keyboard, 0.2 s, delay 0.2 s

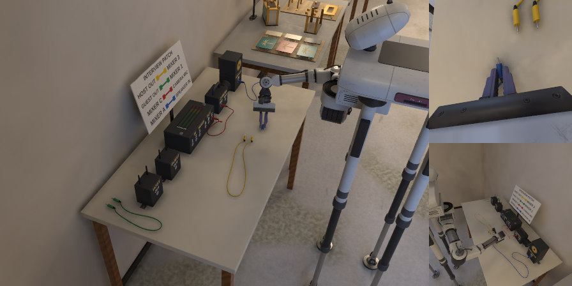R 251 1343 1700, -5 87 -50, -100 0 10, 10. Base. Camera 1361, 0 65 76, 100 0 0

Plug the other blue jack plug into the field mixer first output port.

> a23 r17 s9 e12 x10
